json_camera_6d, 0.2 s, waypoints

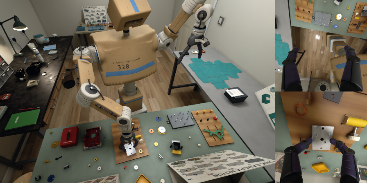R -52 364 843, 5 80 60, 92 -27 28, 48, tips 0 -32 145, 0 33 147. L 302 -189 759, 1 70 71, -92 29 -27, 126, tips 0 75 146, 0 -74 147. Base. Camera 888, -1 -70 -71
{"right": {"position": [-0.052, 0.364, 0.843], "rotation": [-0.379, -0.540, 0.752, 0.924, -0.265, 0.276], "gripper": 0.048, "thumb": [0.000, -0.032, 0.145], "index": [0.000, 0.033, 0.147]}, "left": {"position": [0.302, -0.189, 0.759], "rotation": [0.397, 0.653, -0.645, -0.918, 0.286, -0.275], "gripper": 0.126, "thumb": [0.000, 0.075, 0.146], "index": [0.000, -0.074, 0.147]}, "base": [0.000, 0.000, 0.000]}

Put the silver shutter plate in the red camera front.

{"right": {"position": [-0.052, 0.364, 0.843], "rotation": [-0.380, -0.540, 0.751, 0.924, -0.262, 0.279], "gripper": 0.034, "thumb": [0.000, -0.010, 0.139], "index": [0.000, -0.003, 0.134]}, "left": {"position": [0.302, -0.189, 0.759], "rotation": [0.397, 0.652, -0.646, -0.918, 0.287, -0.274], "gripper": 0.126, "thumb": [0.000, 0.075, 0.146], "index": [0.000, -0.074, 0.147]}, "base": [0.000, 0.000, 0.000]}
